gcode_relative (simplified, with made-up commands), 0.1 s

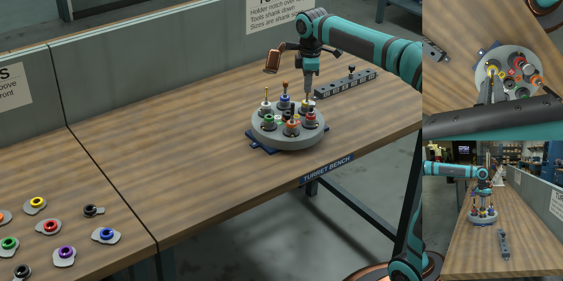R 601 35 147, 0 0 -100, -87 50 0, 7. Base. Camera -675 1038 1102, 72 -37 -59, -47 -88 -3

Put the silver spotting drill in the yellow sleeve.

G91 G1 X0.1 Y0.2 Z-1.6 A0.0 B0.0 C0.0 S0.0
